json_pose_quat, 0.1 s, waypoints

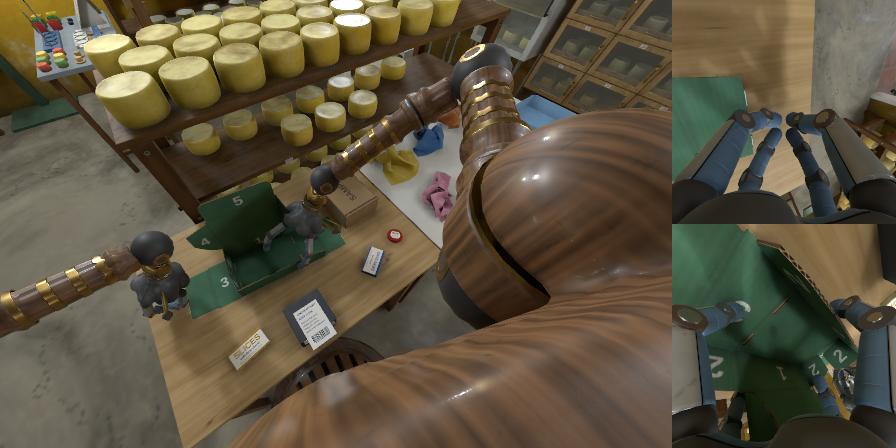R 524 -124 62, 4 50 -87, 5 86 50, 151, tips 0 -85 178, 90 0 179, 0 85 179, -90 0 178. L 550 291 45, 3 39 -92, -68 68 27, 15, tips 0 17 179, 17 0 179, 0 -17 179, -17 0 178. Base. Camera 95 -38 815, 46 -29 -84, -53 -85 0
{"right": {"position": [0.524, -0.124, 0.062], "rotation": [0.011, 0.030, 0.965, 0.259], "gripper": 0.151, "thumb": [0.000, -0.085, 0.178], "index": [0.090, 0.000, 0.179], "middle": [0.000, 0.085, 0.179], "ring": [-0.090, 0.000, 0.178]}, "left": {"position": [0.550, 0.291, 0.045], "rotation": [0.085, -0.355, 0.913, 0.182], "gripper": 0.015, "thumb": [0.000, 0.017, 0.179], "index": [0.017, 0.000, 0.179], "middle": [0.000, -0.017, 0.179], "ring": [-0.017, 0.000, 0.178]}, "base": [0.000, 0.000, 0.000]}

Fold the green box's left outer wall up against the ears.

{"right": {"position": [0.521, -0.119, 0.054], "rotation": [0.007, 0.030, 0.958, 0.287], "gripper": 0.152, "thumb": [0.000, -0.087, 0.179], "index": [0.086, 0.000, 0.179], "ring": [-0.084, 0.000, 0.179]}, "left": {"position": [0.550, 0.290, 0.046], "rotation": [0.086, -0.355, 0.913, 0.182], "gripper": 0.016, "thumb": [0.000, 0.018, 0.180], "ring": [-0.018, 0.000, 0.179]}, "base": [0.000, 0.000, -0.001]}
